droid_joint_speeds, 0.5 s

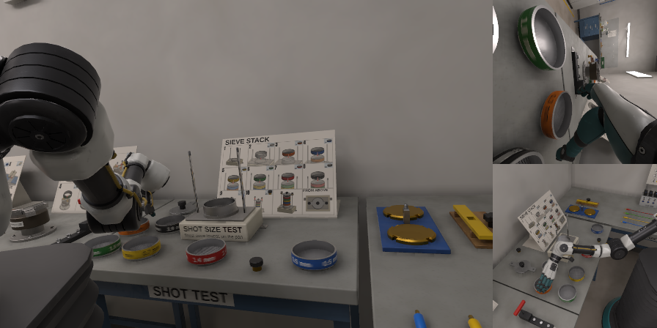R joints 49 -7 58 38 -68 -106, 706 -37 55, 65 10 -75, -7 100 7, 96, tips 15 -20 118, 21 114 120, 4 115 121, -13 115 117, -29 112 97. Torso joints 335. Base. Camera -370 -375 367, 98 -6 -17, -8 -99 -11

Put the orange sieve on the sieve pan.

[-0.02, -0.02, -0.13, -0.01, 0.17, -0.06, 0.00, 0.000, 0.000, 0.000, 0.000, 0.000, 0.000, 0.000, 0.000, 0.000, 0.000, 0.000, 0.000, 0.000, 0.000, 0.000, 0.000, 0.000, 0.000, 0.000]
